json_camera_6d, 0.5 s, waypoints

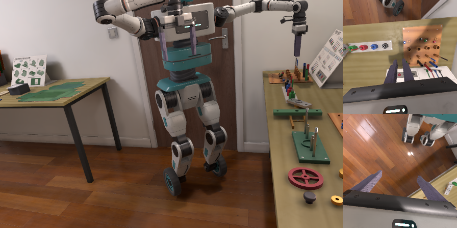R 39 -261 1094, 13 91 39, 90 -27 34, 128. L 740 -353 1464, 13 91 39, 22 -41 89, 17. Base. Camera 1264, -13 -91 -39
{"right": {"position": [0.039, -0.261, 1.094], "rotation": [-0.416, -0.303, 0.858, 0.900, -0.273, 0.340], "gripper": 0.128}, "left": {"position": [0.740, -0.353, 1.464], "rotation": [-0.967, 0.028, 0.253, 0.221, -0.406, 0.887], "gripper": 0.017}, "base": [0.000, 0.000, 0.000]}

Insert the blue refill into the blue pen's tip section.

{"right": {"position": [0.039, -0.261, 1.094], "rotation": [-0.416, -0.302, 0.858, 0.900, -0.272, 0.340], "gripper": 0.128}, "left": {"position": [0.824, -0.386, 1.607], "rotation": [-0.960, 0.020, 0.279, 0.248, -0.404, 0.881], "gripper": 0.017}, "base": [0.000, 0.000, 0.000]}
